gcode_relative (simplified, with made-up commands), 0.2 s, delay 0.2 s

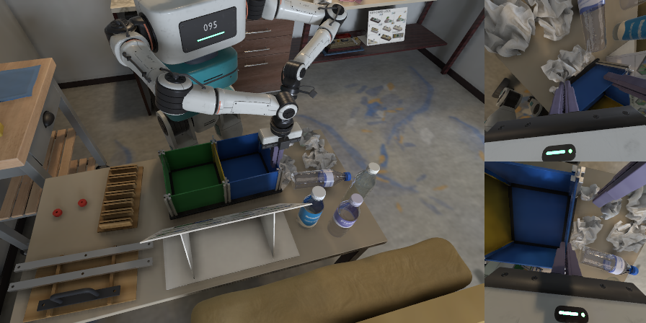R 488 27 868, 0 -1 -100, 33 94 -1, 3. L 392 125 851, 25 -36 -90, 70 -57 42, 2. Base. Camera 892 -409 1616, -50 36 -79, 58 82 1

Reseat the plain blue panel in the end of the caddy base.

T1 G91 G1 X0.0 Y0.1 Z4.5 A0.0 B0.0 C0.0 S0.0
T2 G91 G1 X0.0 Y0.0 Z0.0 A0.0 B0.0 C0.0 S0.0
